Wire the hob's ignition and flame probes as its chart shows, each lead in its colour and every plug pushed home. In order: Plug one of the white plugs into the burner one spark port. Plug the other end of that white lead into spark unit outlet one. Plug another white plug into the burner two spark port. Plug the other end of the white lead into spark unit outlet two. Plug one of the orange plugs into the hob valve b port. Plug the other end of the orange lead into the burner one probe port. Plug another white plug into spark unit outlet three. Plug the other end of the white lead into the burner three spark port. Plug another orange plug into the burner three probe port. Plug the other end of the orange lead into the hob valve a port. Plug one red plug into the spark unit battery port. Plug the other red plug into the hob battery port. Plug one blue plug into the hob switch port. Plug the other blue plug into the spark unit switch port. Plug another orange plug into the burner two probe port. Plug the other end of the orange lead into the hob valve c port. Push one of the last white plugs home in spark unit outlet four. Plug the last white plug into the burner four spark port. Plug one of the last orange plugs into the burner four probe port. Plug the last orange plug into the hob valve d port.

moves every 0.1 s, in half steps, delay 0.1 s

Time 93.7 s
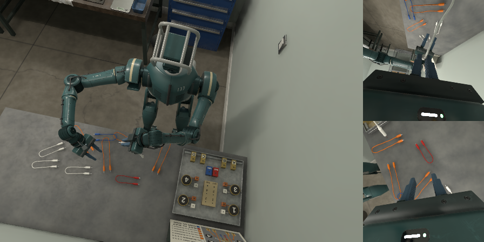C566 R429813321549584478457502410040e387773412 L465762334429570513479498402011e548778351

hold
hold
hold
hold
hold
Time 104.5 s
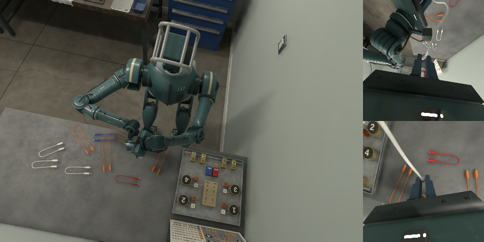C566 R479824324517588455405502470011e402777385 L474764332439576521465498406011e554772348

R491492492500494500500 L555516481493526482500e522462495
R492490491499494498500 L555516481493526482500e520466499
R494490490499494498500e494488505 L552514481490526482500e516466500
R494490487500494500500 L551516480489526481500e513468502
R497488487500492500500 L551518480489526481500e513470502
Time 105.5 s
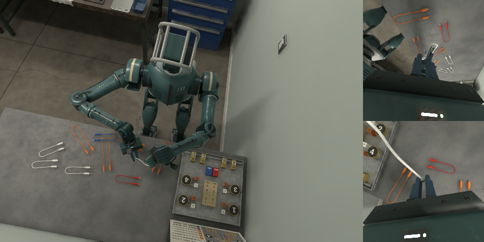C566 R477818318523587456410502457011e400775387 L504773320481595524424501435011e565755348

R503486482500492500500 L546524471481522484500e525484502
R506486479499490498500 L545526469480522486500e530484501
R510488478499490498500 L542528469480522486500e530488501
R513486475497490500500 L539528466478520487500
R516486473497490500500 L540530463478520487500
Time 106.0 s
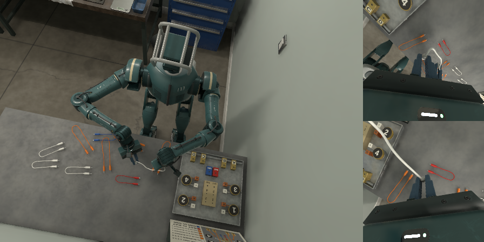C566 R478815313528587458414503449011e401774385 L517780311499600508412503452011e572751348

R519484470499490498500 L538534465477520488500
R522484468499490498500 L535534464477520488500
R524484466497488500500 L535534462475520490500
R524484466497488500500 L533536458474518491500
R528482465499488498500 L531540460474518491500e538510501
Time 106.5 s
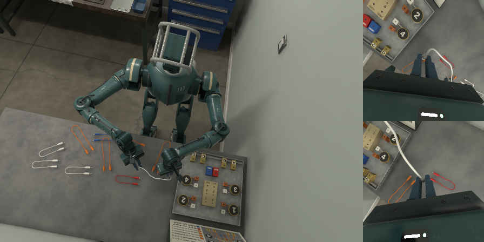C566 R484811304532586460420502441011e407773379 L527789301510598485405505469011e581754348

R531482463499488498500 L531540460475518492500
R533484461499488498500 L531538460474518494500e541526502
R533486461499490498500 L529538460474518494500
R531486465499490498500 L524534464475514495500
R525486471497490500500 L519530470479512497500
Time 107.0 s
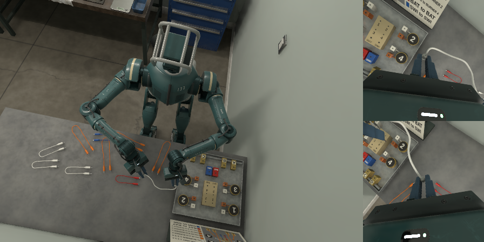C566 R493806294538585463427503432011e417771371 L536800289512590459401506485011e592759348

R517490477497494500500 L514522477485510497500
R513494484499496498500 L510516484490506498500
R508496491 L505508493494502500500
L502502499
hold
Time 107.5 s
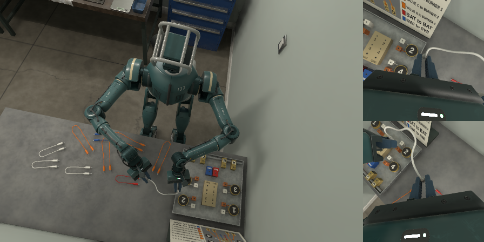C566 R498804288540584465431503428011e423771367 L540806284510584447401507492011e597763349

hold
hold
B501501502
B503503505
B504505507
B505507509
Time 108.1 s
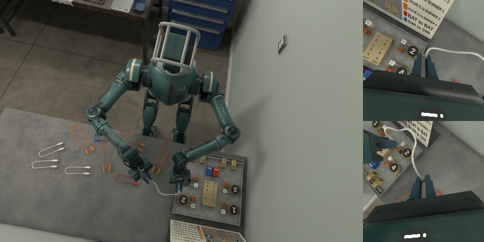C566 R500803287541584465432503427011e424771366 L542806283511584447401507491011e598763349

B505507510
B505506509
B503504506
B502502503
hold
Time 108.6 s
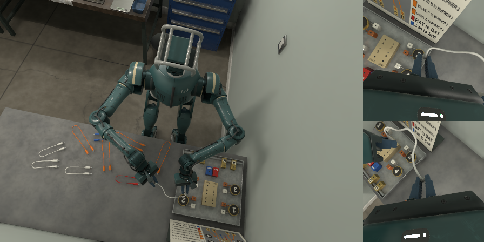C566 R508804284542584466434503425011e429771360 L550806281512584447401506488011e604763349

hold
hold
hold
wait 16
B500503504
B501510515
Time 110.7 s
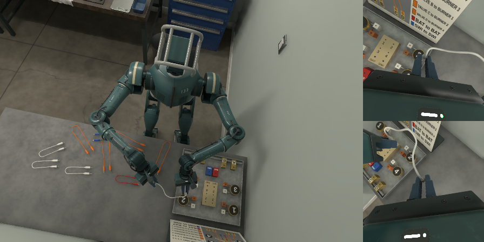C566 R508804284542584466434503425011e429771360 L550806281512584447401506488011e604763349

B501518527
B501525537
B501528542
B502529543
B502527541
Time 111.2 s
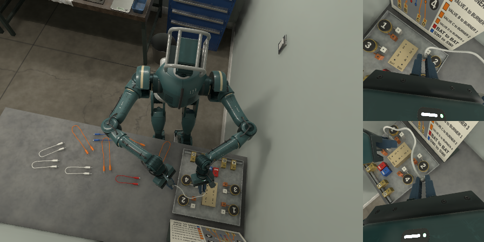C566 R535804283545584471442503418011e449771349 L577806284518584449403506477011e624763357

B501522534
B500515523
B500507511
hold
hold
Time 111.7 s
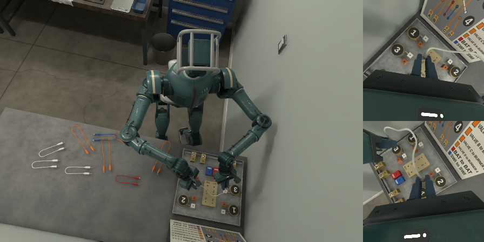C566 R563803284548584476452502412011e470771341 L604806290523584451406506467011e643763368

hold
hold
hold
hold
R502502499500502500500 L502502493500502500500
